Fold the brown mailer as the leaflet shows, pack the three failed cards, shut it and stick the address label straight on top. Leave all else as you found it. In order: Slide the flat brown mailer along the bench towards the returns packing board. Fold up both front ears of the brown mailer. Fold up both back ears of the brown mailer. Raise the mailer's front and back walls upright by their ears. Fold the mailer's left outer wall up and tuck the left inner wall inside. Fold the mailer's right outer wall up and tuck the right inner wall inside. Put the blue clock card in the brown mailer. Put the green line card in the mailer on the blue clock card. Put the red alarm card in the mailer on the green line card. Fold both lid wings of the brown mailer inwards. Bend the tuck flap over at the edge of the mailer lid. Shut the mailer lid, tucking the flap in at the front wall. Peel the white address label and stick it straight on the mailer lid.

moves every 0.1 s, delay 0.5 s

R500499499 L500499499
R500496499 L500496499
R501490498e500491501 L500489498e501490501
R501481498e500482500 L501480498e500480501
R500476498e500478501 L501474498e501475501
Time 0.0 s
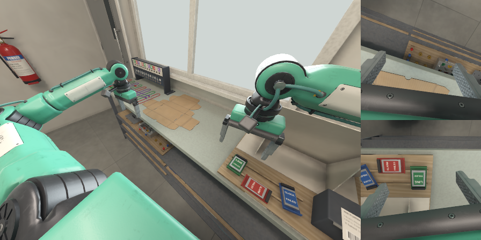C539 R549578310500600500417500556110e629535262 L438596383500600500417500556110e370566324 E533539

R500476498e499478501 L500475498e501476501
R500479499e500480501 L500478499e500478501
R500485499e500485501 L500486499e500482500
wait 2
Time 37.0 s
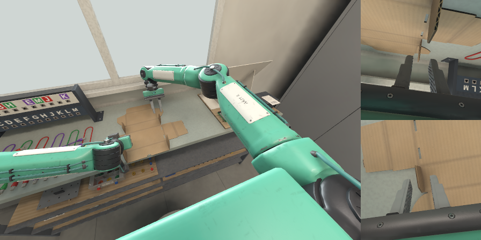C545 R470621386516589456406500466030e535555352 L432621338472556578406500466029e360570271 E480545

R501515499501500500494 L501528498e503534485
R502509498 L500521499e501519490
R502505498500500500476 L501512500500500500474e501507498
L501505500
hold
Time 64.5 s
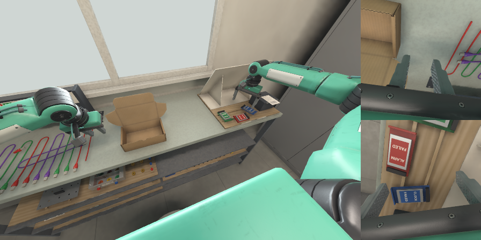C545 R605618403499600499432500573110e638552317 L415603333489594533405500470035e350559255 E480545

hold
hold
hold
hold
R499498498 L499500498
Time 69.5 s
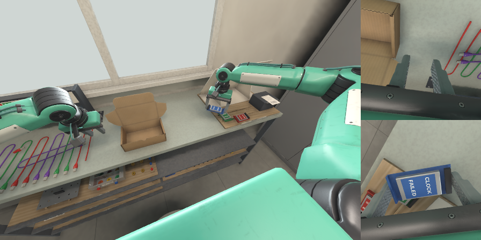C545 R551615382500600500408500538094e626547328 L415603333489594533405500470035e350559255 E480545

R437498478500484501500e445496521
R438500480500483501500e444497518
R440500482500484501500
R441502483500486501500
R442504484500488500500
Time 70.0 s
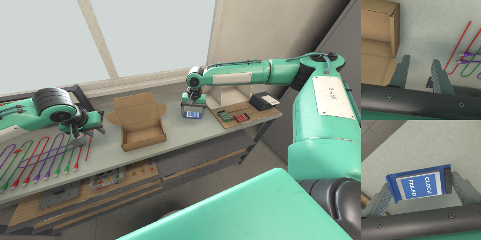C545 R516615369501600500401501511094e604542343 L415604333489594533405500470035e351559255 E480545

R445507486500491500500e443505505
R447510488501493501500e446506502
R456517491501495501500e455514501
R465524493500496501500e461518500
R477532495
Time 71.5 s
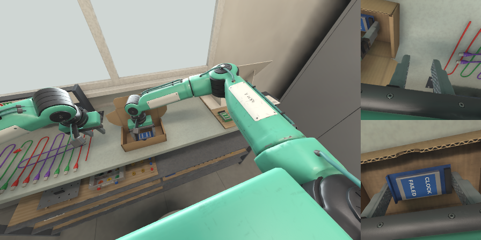C545 R454639354500600499405499470094e544556354 L415604333489594533405500470035e351559255 E480545

hold
R502499500
R503499500
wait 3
R501499499501500500512
hold
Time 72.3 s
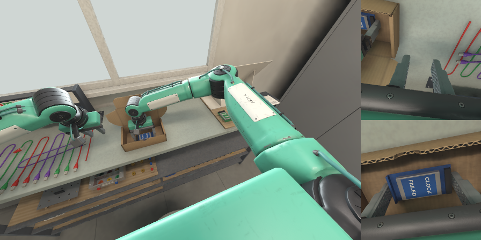C545 R454640354500600499405500469094e544557354 L415604333489594533405500470035e351559255 E480545

R501499499500500500500
hold
R503488500e502493500
R506467500e508481500
R512454501500501500500e516474500
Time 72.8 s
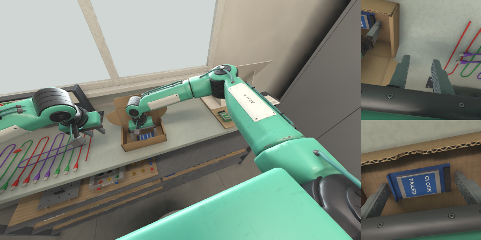C545 R454640354500600500405500469106e544557354 L415604333489594533405500470035e351559255 E480545

R520455503500502500500e523475500
R532463506500504500500e532478500
R544473508500506500500
R554482510500509500504
R559487512500512500500
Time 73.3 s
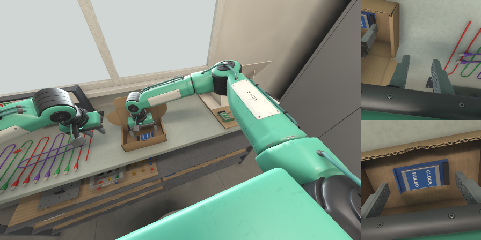C545 R456632354500600500405500469106e545553354 L415604333489594533405500470035e351559254 E480545

R561491514500516500500e556496493
R562494515499520500500e556496489
R562496517499524500500e555498486
R563499519500526499500e552502484
R562500521500528499500e549504482
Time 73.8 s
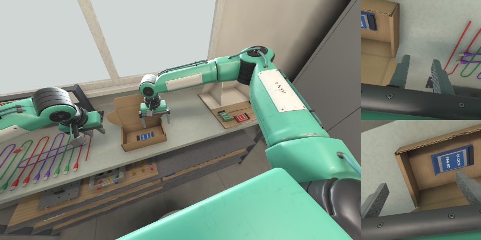C545 R476617358499600500402500480110e565542353 L415603333489594533405500470035e351559255 E480545

R563501522500530499500e547507480
R561501523500531500500e545507478
R561502523500531500500e539507478
R561503524500532499500e537507477
R561503524500532499500e532509478
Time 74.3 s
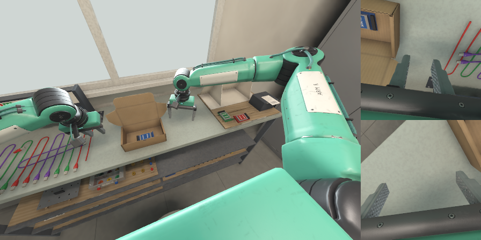C545 R509615367499600500402499521110e595541346 L415603333489594533405500470035e351559255 E480545

R559503524499530499500e527508480
R557504523497527498500
R553507522495522496500
R548509520493516495500
R538509516492510496500
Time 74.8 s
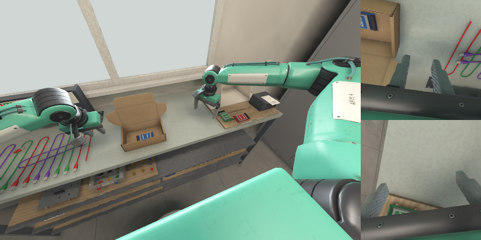C545 R541616379499600500429500570110e619544334 L415603333489594533405500470035e350559255 E480545

R526506511493506497500
R515503506496503497500
hold
hold
hold
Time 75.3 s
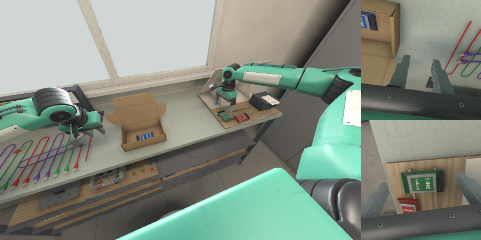C545 R569620391503600491463510592110e629549327 L415603333489594533405500470035e350559255 E480545

hold
hold
R498499499e496496503
hold
hold
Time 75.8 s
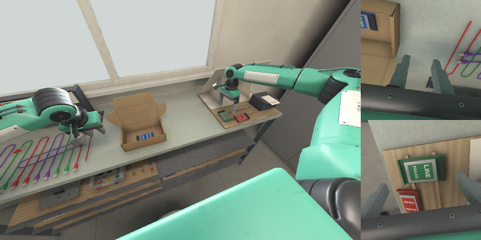C545 R574621393505599485467516593110e627550328 L415603333489594533405500470035e350559255 E480545

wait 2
R503513496507500503500
R505526493512500505500
R505530493511500504500
R502526496507500502500
R500520498503500501500
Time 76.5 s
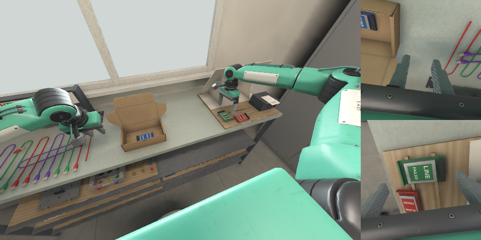C545 R574622393505599485467516593110e627549328 L415604333489594533405500470035e350559255 E480545

R500514498
R500506499
hold
hold
R499498499500500500494
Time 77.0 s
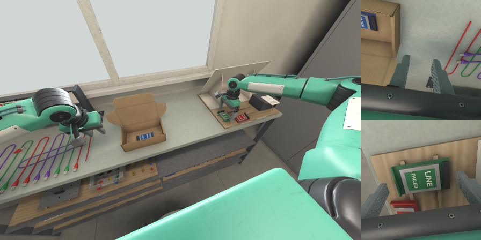C545 R575633392500600499467501594110e633554323 L415603333489594533405500470035e350559255 E480545

hold
R500499499500500500494
hold
R500499499500500500494
hold
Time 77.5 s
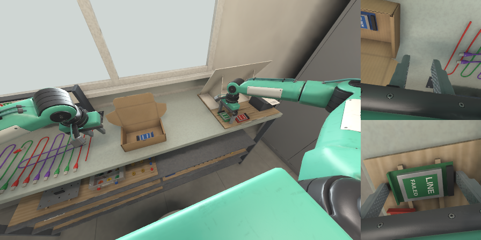C545 R576637392500600500467500594110e633555323 L415604333489594533405500470035e350559255 E480545

R499499499501500500494
hold
R500499498500500500500
hold
hold
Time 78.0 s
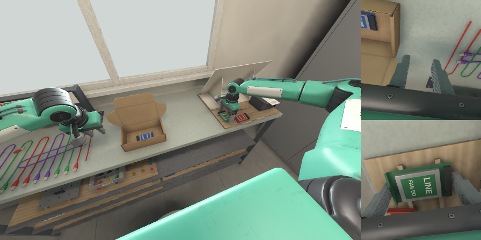C545 R576637392500600500467500594095e633555323 L415604333489594533405500470035e350559255 E480545

hold
R495483498500499500500
R488468496500498500500e498490501
R475459492500495500500e494484504
R463461487500491500500 Le500497500
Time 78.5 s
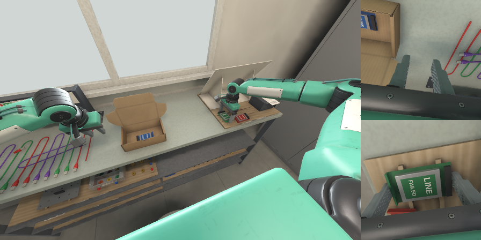C545 R576637391500600500467500594094e633555322 L415604333489594533405500470035e350559255 E480545

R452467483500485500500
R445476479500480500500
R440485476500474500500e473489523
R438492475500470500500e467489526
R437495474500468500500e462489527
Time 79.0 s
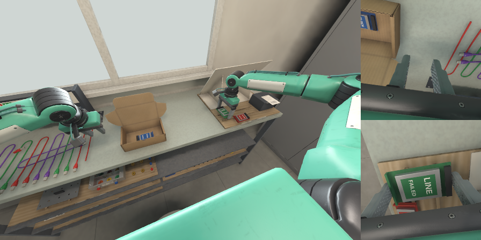C545 R569624390499600500462500592094e633551323 L415603333489594533405500470035e350559255 E480545

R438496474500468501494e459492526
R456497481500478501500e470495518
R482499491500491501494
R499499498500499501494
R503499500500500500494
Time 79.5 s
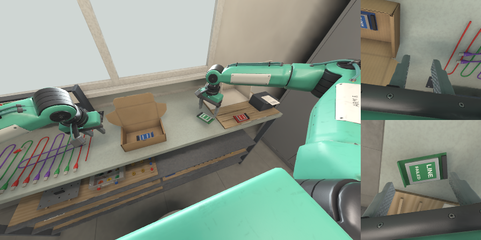C545 R539616379500600500426500567089e621545332 L415604333489594533405500470035e350558255 E480545

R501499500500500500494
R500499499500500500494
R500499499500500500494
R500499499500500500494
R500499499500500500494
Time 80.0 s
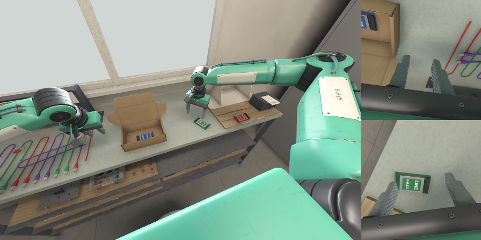C545 R524615373500600500411500546073e610542339 L415603333489594533405500470035e350558255 E480545

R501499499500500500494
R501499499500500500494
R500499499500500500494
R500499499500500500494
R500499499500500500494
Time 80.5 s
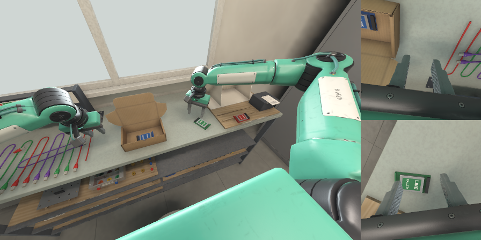C545 R524615373500600500411500546059e610542340 L415603333489594533405500470035e350558255 E480545

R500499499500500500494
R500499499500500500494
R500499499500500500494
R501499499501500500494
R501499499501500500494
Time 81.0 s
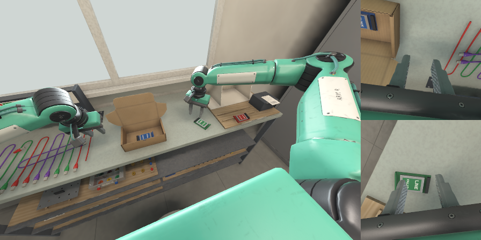C545 R524615373500600500411500546043e610542340 L415603333489594533405500470035e351558255 E480545

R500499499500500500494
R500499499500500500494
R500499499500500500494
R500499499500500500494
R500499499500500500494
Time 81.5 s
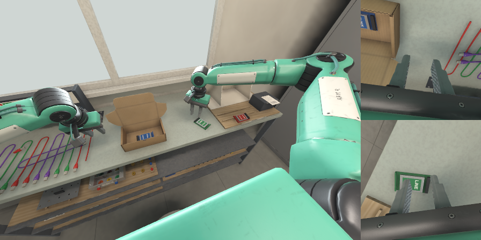C545 R525615373500600500411500546029e610542339 L415603333489594533405500470035e351558255 E480545

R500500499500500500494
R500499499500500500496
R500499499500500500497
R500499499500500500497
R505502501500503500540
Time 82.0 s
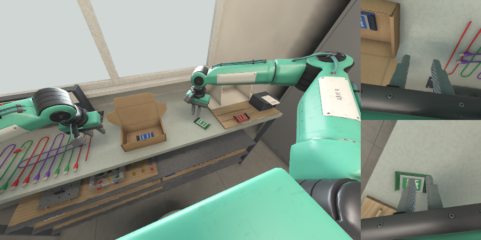C545 R524615373500600500411500546013e610542340 L415603333489594533405500470035e350558255 E480545

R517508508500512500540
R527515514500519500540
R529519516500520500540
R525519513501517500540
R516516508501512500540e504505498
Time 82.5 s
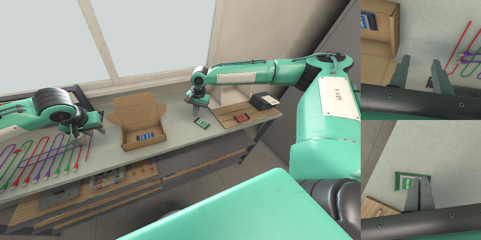C545 R524615373500600500411500546002e610543340 L415603333489594533405500470035e351558255 E480545

R508511503500506500525
R502505500500502500500
R501501499
hold
hold
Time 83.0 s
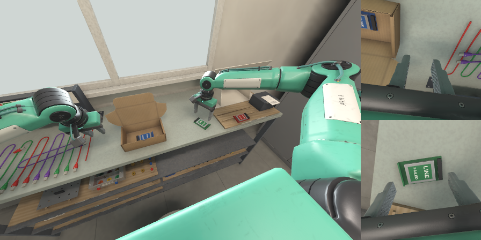C545 R537624380500600500429500570095e616547336 L415603333489594533405500470035e350558254 E480545

hold
R500513500500499500500
R501526500500498500500
R501531500500497500500
R500525500
R500517499
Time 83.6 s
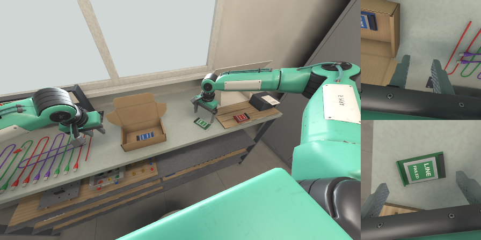C545 R538626380500600500431500573110e617548336 L415603333489594533405500470035e350558255 E480545

R500510498
R500504498
hold
hold
R500499499500500500494
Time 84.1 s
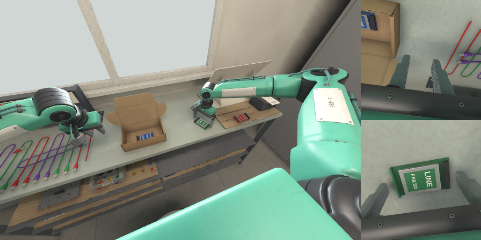C545 R538639381500600500429500570110e616552337 L415603333489594533405500470035e350558254 E480545

hold
hold
R500499499500500500494
hold
R500499499500500500494
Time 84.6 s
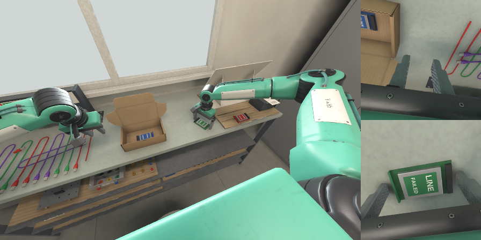C545 R538641380500600500429500570110e616554338 L415603333489594533405500470035e350558255 E480545

hold
R500499499501500500494
hold
hold
hold
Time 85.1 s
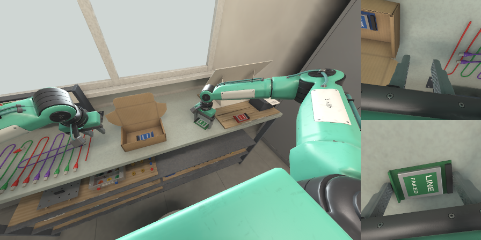C545 R538641380500600500429500570093e616554338 L415603333489594533405500470035e350558255 E480545

hold
R500500499500500500500
R500497499e496495502
R498485499e497491501
R495470498
R487462495
R479460493
R472462490500498500500
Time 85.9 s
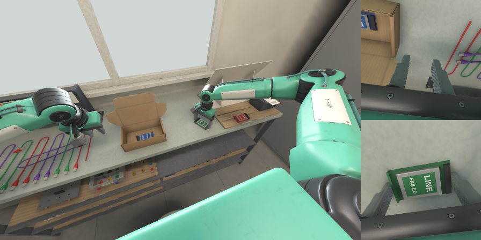C545 R538640380500600500429500570093e616554338 L415603333489594533405500470035e350558255 E480545

R471467489500495500500
R475476488500489500500e482487508
R482485489500483500500
R487492489500477500500
R490497490500474500500
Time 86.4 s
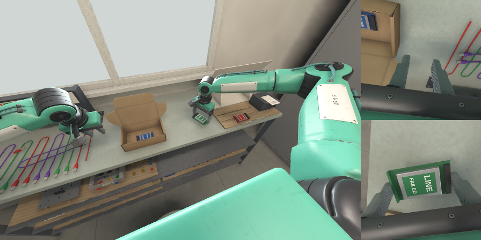C545 R533627379500600500429500570093e614548338 L415603333489594533405500470035e350558255 E480545

R491499490500473500500
R492500489500474500500e494500503
R492499489500474500500e493499503
R491499489500473500500e492500504
R491499489500473500500e493501504
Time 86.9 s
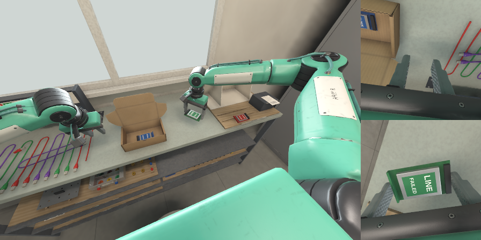C545 R522616374500600500414500552093e608543341 L415604333489594533405500470035e351558255 E480545

R490499489500474500500e493501504
R483499489500478501500e485501507
R474499489500483500500e478499510
R463499488500490500500e464498514
R455499488500496500500e456498515
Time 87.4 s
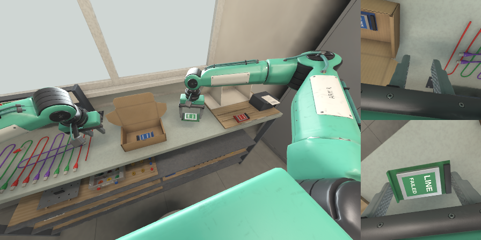C545 R517616369500600500400500505093e605543343 L415603333489594533405500470035e351558255 E480545

R449498488e452496514
R447499487
R448500487
R449502488
R449504490e448505505
